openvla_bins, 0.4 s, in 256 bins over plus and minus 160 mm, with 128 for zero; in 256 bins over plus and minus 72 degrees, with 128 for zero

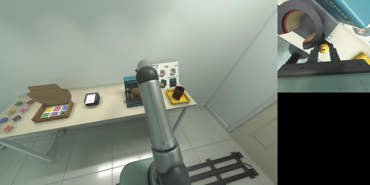R 51 -52 887, 0 73 69, 58 -56 59, 29. Base. Head -11 43. Camera 742, 0 -73 -68

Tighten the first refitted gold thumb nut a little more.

128 127 128 128 138 138 1 128 128 128 128 128
